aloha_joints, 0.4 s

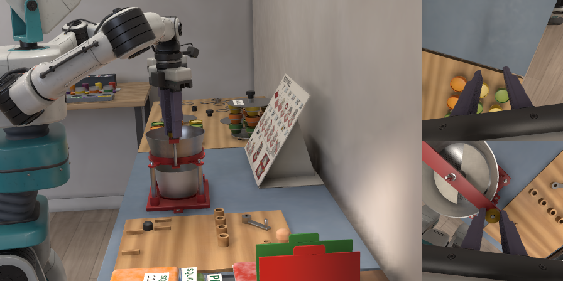R joints 122 34 -106 108 -64 85 46, 403 -125 213, 0 0 -100, 39 -92 0, 26. L joints 120 60 -117 85 -76 90 -56, 491 408 178, 1 0 -100, -98 -22 -1, 40. Torso joints 376. Base. Camera 150 -1562 571, 23 94 -26, 97 -25 -4
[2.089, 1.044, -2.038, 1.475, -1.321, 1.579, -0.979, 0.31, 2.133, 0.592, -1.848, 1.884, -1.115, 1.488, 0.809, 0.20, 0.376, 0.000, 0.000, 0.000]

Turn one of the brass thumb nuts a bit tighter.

[2.088, 1.043, -2.038, 1.474, -1.320, 1.579, -0.980, 0.31, 2.164, 0.583, -1.886, 1.879, -1.093, 1.464, 1.030, 0.00, 0.375, 0.000, 0.000, 0.000]
